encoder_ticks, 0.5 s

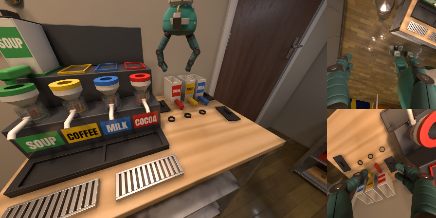R joints 81 81 -64 111 90 -88 4, 454 -324 219, 9 -8 -99, 71 70 1, 59, tips 0 -39 146, 12 38 146, -12 38 146. L joints 60 116 -21 131 -54 95 -44, 265 339 361, 0 0 -100, 0 -100 0, 126, tips 0 75 145, 12 -74 147, -12 -74 147. Torso joints 472. Base. Head -38 31. Camera 179 -55 286, 67 -52 -52, -61 -79 0
2969,2974,1321,3307,3067,1047,2092,59,0,-39,146,12,38,146,-12,38,146,2733,3363,1807,3543,1436,3132,1545,126,0,75,145,12,-74,147,-12,-74,147,472,0,0,2048,1617,2405

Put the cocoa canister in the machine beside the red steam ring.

2928,2937,1286,3064,3016,1163,1655,60,0,-39,146,12,38,146,-12,38,146,2732,3360,1807,3543,1435,3134,1546,126,0,75,145,12,-74,147,-12,-74,147,473,0,0,2048,1617,2404
